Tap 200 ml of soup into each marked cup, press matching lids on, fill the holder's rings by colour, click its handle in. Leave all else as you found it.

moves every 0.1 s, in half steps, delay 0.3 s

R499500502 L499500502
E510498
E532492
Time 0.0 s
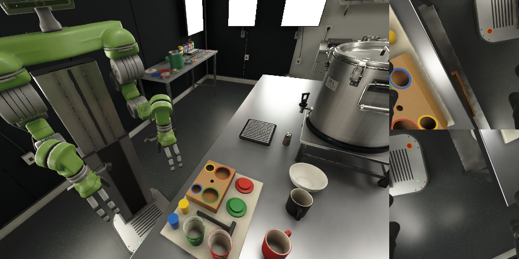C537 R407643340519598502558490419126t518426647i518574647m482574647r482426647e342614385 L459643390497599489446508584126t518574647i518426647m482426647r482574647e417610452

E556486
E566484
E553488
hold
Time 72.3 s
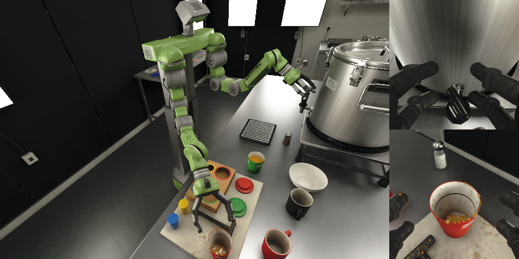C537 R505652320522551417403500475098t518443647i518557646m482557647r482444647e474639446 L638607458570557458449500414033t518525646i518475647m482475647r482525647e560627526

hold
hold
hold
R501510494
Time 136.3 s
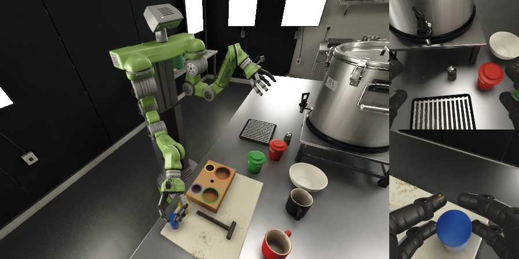C537 R465665332497557418400500504021t518481646i518518645m482527647r482473647e434649451 L588602469563561452440500420110t518563647i518437647m482437647r482563647e518630522

R565450504496488498500m500490498r500510497
R577454513494486499500m500489498r500511497
R578464535493480500500m500489497r500511497
R569478556492476499500m500488497r500512497
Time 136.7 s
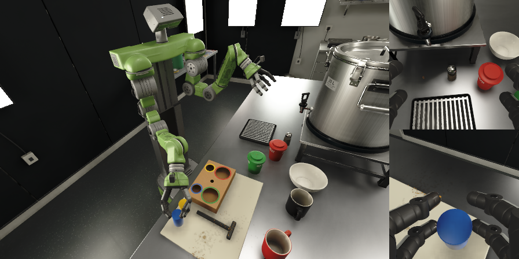C537 R474655332501556417400501499027t518478647i518522646m482527648r482474648e438646448 L588602469563561453440500420110t518563647i518437647m482437647r482563647e518630522

R557490574490474497500m500487496r500513496
R546498586490474497500m500486496
R528504591490474497500m500485496r500514496
R509506593492476499500r500515495
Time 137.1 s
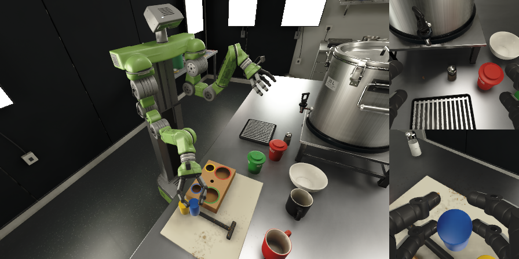C537 R490650342515551415401501483027t518478647i518522646m482527648r482474648e438647453 L588602469563561453440500420110t518563647i518437647m482437647r482563647e518630522

R492508583493482498500m500484495
R482510570496486498500m500483495r500516495
R480508550497490500500r500517494
R482506533m500482494
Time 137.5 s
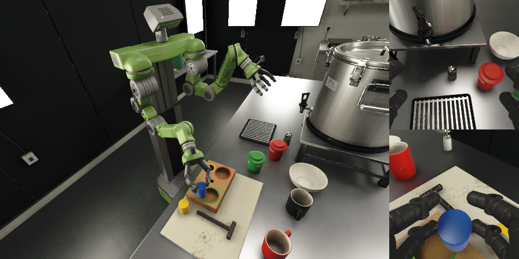C537 R494651362530545416406500467027t518478647i518522646m482526648r482474647e427651468 L588602469563561452440499420110t518563647i518437647m482437647r482563647e518630522

R490504517r500518494
Rm500481494r500519494
Rm500480494
Rm500480493r500520493
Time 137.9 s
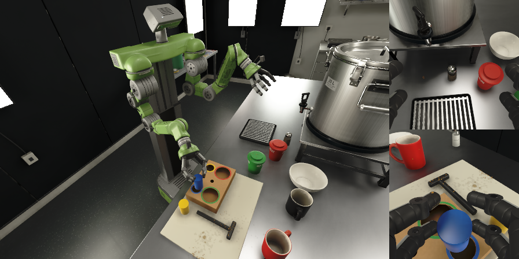C537 R491653370534544417407500463027t518478647i518522646m482526647r482474647e420651475 L588602469563561452440499420110t518563647i518437647m482437647r482563647e518630522

R497498502m500479493r500521493
R494498502499500498500
R487496499498498497500m500478493r500522493
R480496497496498495500m500478492r500523492
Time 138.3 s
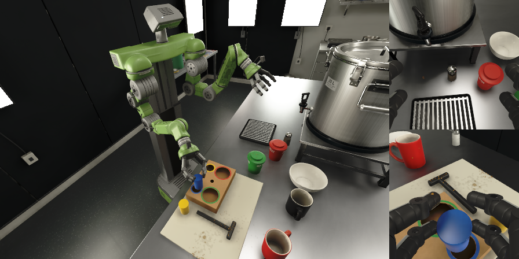C537 R491653369533544417407500463027t518478647i518522646m482525647r482474647e420651475 L588602469563561452440499420110t518563647i518437647m482437647r482563647e518630522

R485496496498500497500m500477492
Rr500524492
Rm500477492r500525492
Rm500476491r500525491
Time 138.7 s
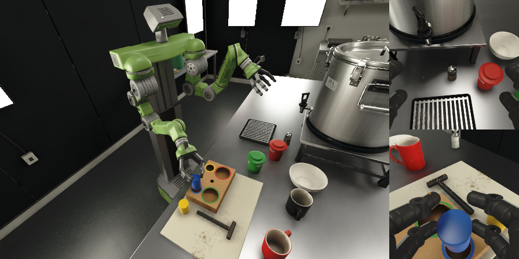C537 R488652369535542416408502462027t518478647i518522646m482525647r482474647e419651477 L588602469563561452440499420110t518563647i518437647m482437647r482563647e518630522

Rr500526491
Rm500475491
R498504504500502497500r500527490
R498512504499504496500m500474491r500528490
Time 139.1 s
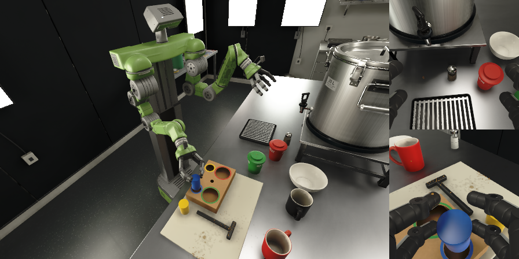C537 R488652369535542416407502462027t518478647i518522646m482525647r482474647e419651477 L588602469563561452440499420110t518563647i518437647m482437647r482563647e518630522

R498516507
R498514507r500529489
R496514508m500473490
R496514505503500500500r500530489
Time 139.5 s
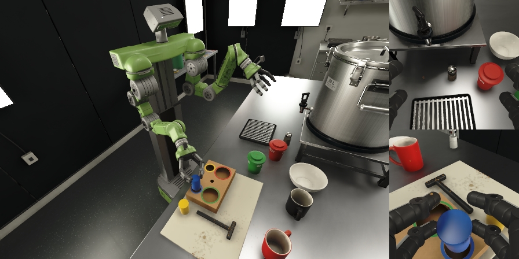C537 R488654369534541415407503464027t518478647i518522646m482525647r482474647e418652478 L588602469563561452440499420110t518563647i518437647m482437647r482563647e518630522

R500512500510500503500m500472490
R504514492516500505500r500531488
R503520488519500509500m500471490
R503524488516500508500m500471489r500532487
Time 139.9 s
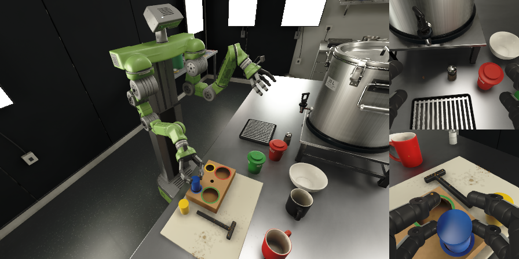C537 R488658370534544417407504464027t518478647i518522646m482525647r482475647e418652478 L588602469563561452440499420110t518563647i518437647m482437647r482563647e518630522

R501526494511500504500m500470489
R500524500m500469488r500532487
R497516502
Rm500468488r500533486
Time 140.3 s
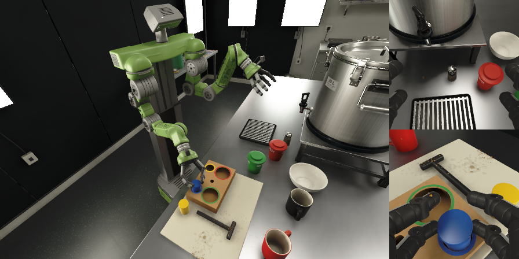C537 R489663367531554422407503464027t518478647i518522646m482525647r482475647e422651474 L588602469563561452440499420110t518563647i518437647m482437647r482563647e518630522

hold
Rm500467487r500534486
Rt500497500i500503501m500470488r500531487
Rt500491500i500509501m500476490r500525489
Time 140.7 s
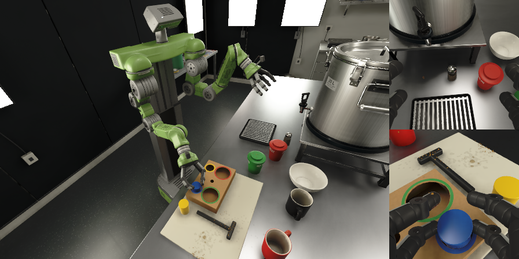C537 R489665368531555422407503464027t518478647i518522646m482525647r482475647e422651474 L588602469563561452440499420110t518563647i518437647m482437647r482563647e518630522

Rt500486500i500514500m500482492r500519491
Rt500485500i500516500m500488494r500513493
Rm500491495r500510494
Rm500493496r500507496
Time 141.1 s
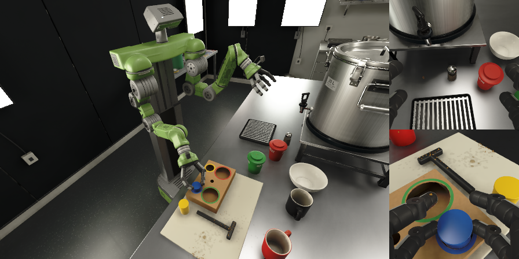C537 R489666368531555422407503464043t518470647i518529647m482525646r482475646e422651474 L588602469563561452440499420110t518563647i518437647m482437647r482563647e518630522

Rm500495497r500505497
Rm500497499r500503499
Rm500500499r500500499
Rm500502501r500498501
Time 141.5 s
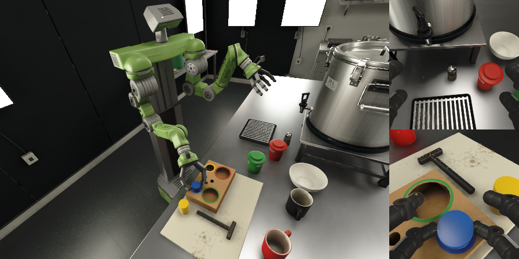C537 R489665368531555422407503464064t518460647i518540647m482527644r482474644e422651474 L588602469563561452440499420110t518563647i518437647m482437647r482563647e518630522

Rm500504501r500496501
Rm500506502r500494502
Rm500508502r500491502
Rm500508502r500491502
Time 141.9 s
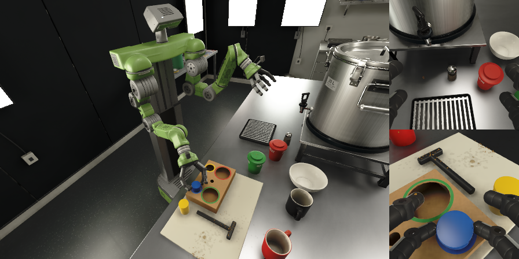C537 R489665368531555422407503464064t518460647i518540647m482529645r482472644e422651474 L588602469563561452440499420110t518563647i518437647m482437647r482563647e518630522

Rm500506501r500493501
Rm500504500
hold
hold
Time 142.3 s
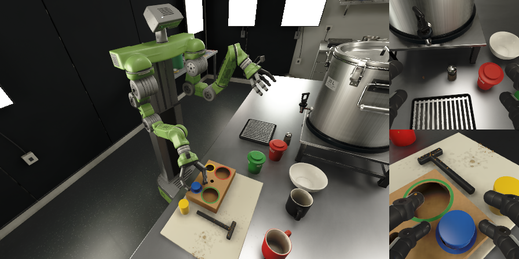C537 R489665368531555422407503464064t518460647i518540647m482538647r482462647e422651474 L588602469563561452440499420110t518563647i518437647m482437647r482563647e518630522

R499482506t500501500i500498500m500498500r500502500
R501466504t500505499i500493499m500492499r500508499
R518460484500504500500t500502500i500498500m500498500r500502500
R532466459501508502500t500504500i500495500m500496500r500504500
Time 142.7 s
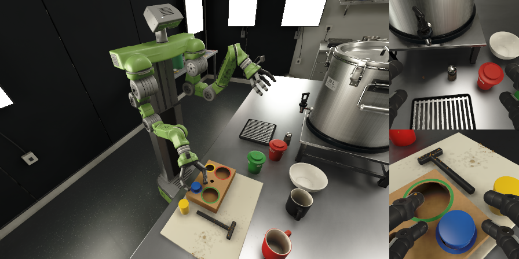C537 R489664368531555422407503464064t518460647i518540647m482540647r482461647e422651474 L588602469563561452440499420110t518563647i518437647m482437647r482563647e518630522

R530474433505516504500t500500501i500501500m500502500r500498500
R512484419508524504500
R477484428508528504500t500499500m500502500r500498500
R440486449508528504500
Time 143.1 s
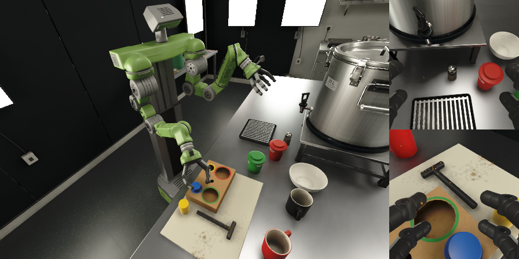C537 R494657360526556422404502470055t518464647i518535647m482535646r482465646e431649464 L588602469563561452440499420110t518563647i518437647m482437647r482563647e518630522

R424488481507522502500
R423490507503516500500
R439494515501510502500
R461498511
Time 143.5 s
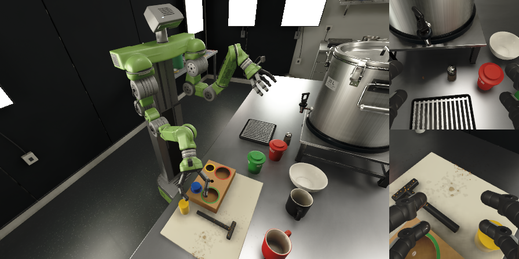C537 R484655348509562422401501489058t518463647i518537647m482537646r482463646e436645455 L588602469563561453440500420110t518563647i518437647m482437647r482563647e518630522

R482500506
hold
hold
hold
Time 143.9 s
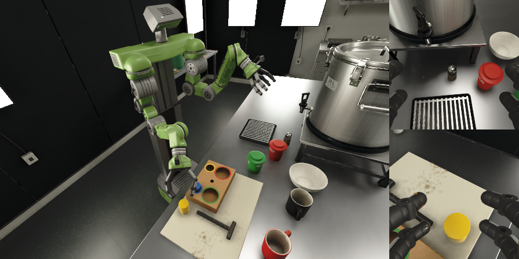C537 R475654350506562422400501493058t518463647i518537647m482537646r482463646e432646459 L588602469563561452440499420110t518563647i518437647m482437647r482563647e518630522

R497512500500502500500
R498526494
R499540488
R499544486
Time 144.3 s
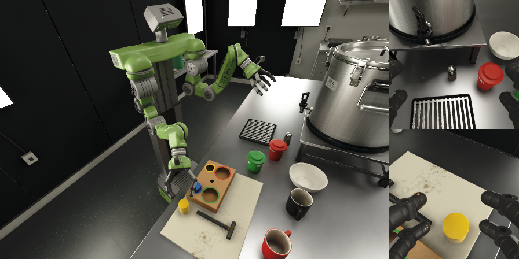C537 R475656350505562422400500494058t518463647i518537647m482537646r482463646e432646459 L588602469563561452440499420110t518563647i518437647m482437647r482563647e518630522

R499538488
R500528493500500500500
R499514498
R498504501
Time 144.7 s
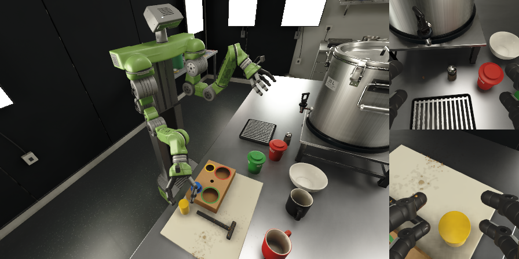C537 R475664347505563422400500494058t518463647i518537647m482537646r482463646e432648458 L588602469563561452440499420110t518563647i518437647m482437647r482563647e518630522

hold
hold
Rt500503500i500497500m500497500r500503500
R498500501t500509500i500492500m500492500r500508500
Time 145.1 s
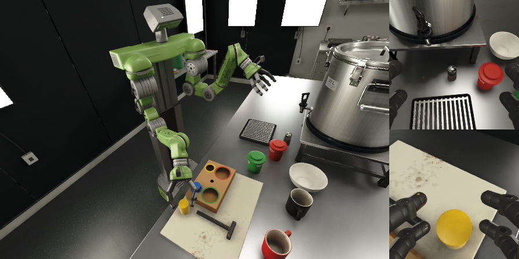C537 R475667347504563422400500494058t518463647i518537647m482537646r482463646e432649458 L588602469563561452440499420110t518563647i518437647m482437647r482563647e518630522

Rt500512500i500488500m500488500r500512500
Rt500512500i500488500m500488500r500512500
Rt500503499i500496499m500496499r500504499
Rt500504498i500493498m500492498r500508498
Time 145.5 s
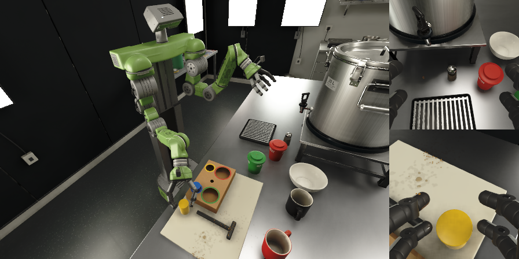C537 R475667347504563422400500494044t518471647i518531647m482531647r482470647e432649458 L588602469563561452440499420110t518563647i518437647m482437647r482563647e518630522

Rt500507497i500489496m500486496r500514496
Rt500509497i500487496m500483495r500516495
hold
Ri500496499
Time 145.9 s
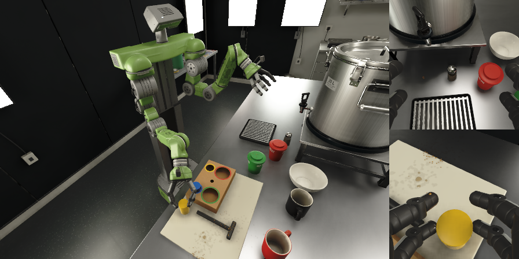C537 R475667347504563422400500494026t518479645i518521645m482527646r482473646e432649458 L588602469563561452440499420110t518563647i518437647m482437647r482563647e518630522

Rr500515496
R501496502
R501480502
R507462502
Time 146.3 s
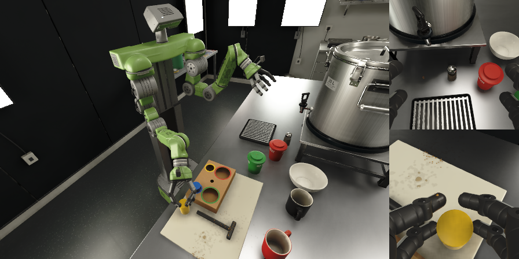C537 R475667347504563422400500494012t518485643i518512642m482527646r482474646e432649458 L588602469563561452440499420110t518563647i518437647m482437647r482563647e518630522

R524448505498494501500
R543440508497490500500
R562438514498484497500
R574438520496480498500
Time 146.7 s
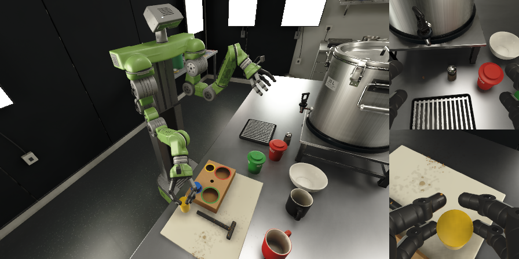C537 R477660347506562422400500493012t518485643i518512642m482527646r482474646e434647457 L588602469563561452440500420110t518563647i518437647m482437647r482563647e518630522

R574452540496474498500
R570464558493470498500
R561482572492466496500
R551492579492464496500
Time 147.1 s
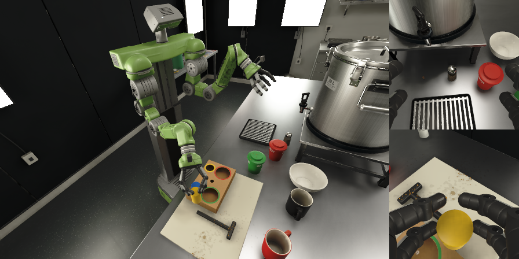C537 R493648352518560422402501478012t518485643i518512642m482527646r482474646e438644455 L588602469563561453440500420110t518563647i518437647m482437647r482563647e518630522

R541502586495464496500
R533508592495466496500
R521516596495466496500
R508522596493468498500
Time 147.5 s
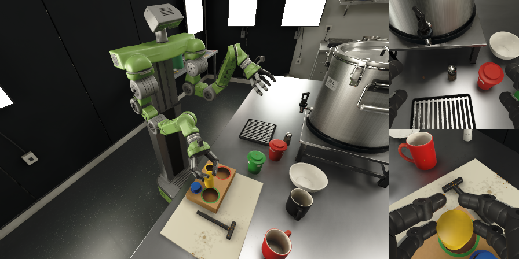C537 R505645368539555426411501454012t518485643i518512642m482527646r482474646e432646463 L588602469563561452440499420110t518563647i518437647m482437647r482563647e518630522

R495526588495472496500
R487526577496478498500e443520547 Le498500501
R484522556498484497500e458526534 Le497500502
R487514537499490498500e472520523
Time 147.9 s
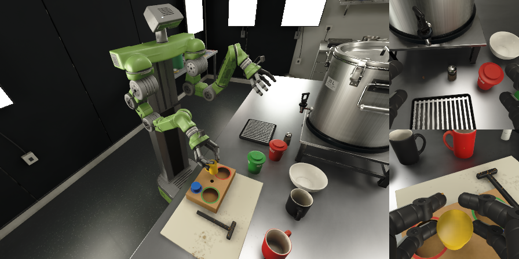C537 R508649388556551434424500435012t518485643i518512642m482527646r482474646e419649475 L588602469563561452440499420110t518563647i518437647m482437647r482563647e518630522

R490508517e486510511
R495504506e495504504
Re498500501
hold
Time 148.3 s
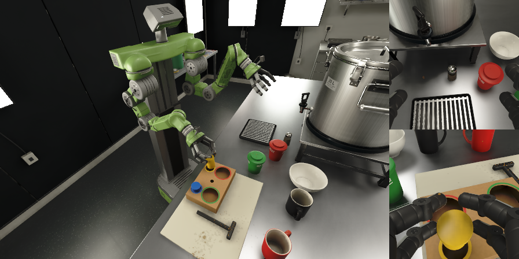C537 R506653397561549438429500429012t518485643i518512642m482527646r482474646e413653480 L588602469563561452440499420110t518563647i518437647m482437647r482563647e518630522

hold
R497504502497498500500
R495510504496496501500e494514505 Le498500501
R494512505e494514505
